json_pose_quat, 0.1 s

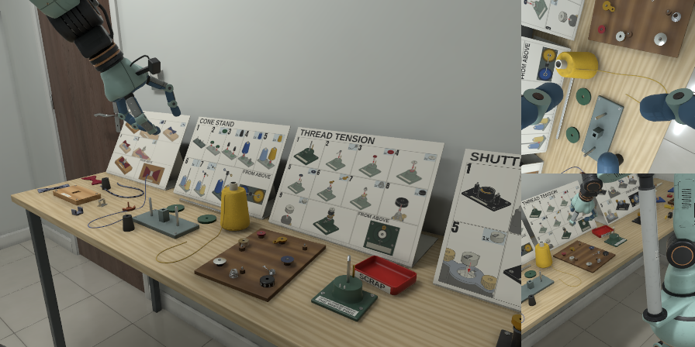R 378 201 334, 53 -5 -85, -84 7 -53, 63, tips 0 -48 147, 30 17 137, -30 17 137. Camera 20 -565 459, 62 74 -28, 76 -65 -2
{"arm": {"position": [0.378, 0.201, 0.334], "rotation": [0.184, -0.650, 0.707, -0.207], "gripper": 0.063, "thumb": [0.000, -0.048, 0.147], "index": [0.030, 0.017, 0.137], "middle": [-0.030, 0.017, 0.137]}}

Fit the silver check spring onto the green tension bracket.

{"arm": {"position": [0.385, 0.191, 0.323], "rotation": [0.210, -0.525, 0.814, -0.135], "gripper": 0.043, "thumb": [0.000, -0.036, 0.137], "index": [0.021, 0.012, 0.132], "middle": [-0.021, 0.012, 0.132]}}
